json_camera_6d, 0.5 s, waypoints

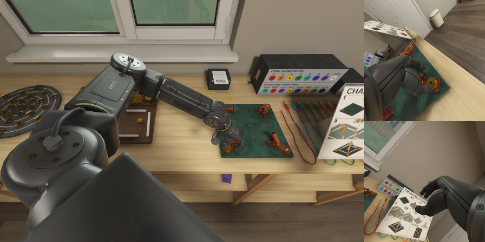R 515 84 255, 17 -2 99, 20 -98 -6, 28, tips 13 19 105, 20 59 105, 5 60 105, -8 34 55, -18 33 50. L 199 103 643, -2 62 79, -100 -8 4, 30, tips 11 -20 104, 20 -63 105, 5 -63 105, -8 -33 55, -18 -33 50. Base. Head 40 52. Camera 625, 0 -61 -79
{"right": {"position": [0.515, 0.084, 0.255], "rotation": [-0.965, -0.207, 0.159, 0.200, -0.978, -0.057], "gripper": 0.028, "thumb": [0.013, 0.019, 0.105], "index": [0.020, 0.059, 0.105], "middle": [0.005, 0.060, 0.105], "ring": [-0.008, 0.034, 0.055], "little": [-0.018, 0.033, 0.050]}, "left": {"position": [0.199, 0.103, 0.643], "rotation": [-0.091, 0.783, -0.616, -0.996, -0.083, 0.042], "gripper": 0.030, "thumb": [0.011, -0.020, 0.104], "index": [0.020, -0.063, 0.105], "middle": [0.005, -0.063, 0.105], "ring": [-0.008, -0.033, 0.055], "little": [-0.018, -0.033, 0.050]}, "base": [0.000, 0.000, 0.000], "head": [0.698, 0.909]}

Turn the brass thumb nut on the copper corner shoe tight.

{"right": {"position": [0.515, 0.084, 0.255], "rotation": [-0.965, -0.206, 0.160, 0.200, -0.978, -0.057], "gripper": 0.028, "thumb": [0.013, 0.019, 0.105], "index": [0.020, 0.059, 0.105], "middle": [0.005, 0.060, 0.105], "ring": [-0.008, 0.034, 0.055], "little": [-0.018, 0.033, 0.050]}, "left": {"position": [0.191, 0.110, 0.650], "rotation": [0.694, 0.565, -0.446, -0.720, 0.547, -0.427], "gripper": 0.033, "thumb": [0.013, -0.017, 0.105], "index": [0.020, -0.063, 0.105], "middle": [0.005, -0.063, 0.105], "ring": [-0.008, -0.033, 0.055], "little": [-0.018, -0.033, 0.050]}, "base": [0.000, 0.000, 0.000], "head": [0.696, 0.909]}
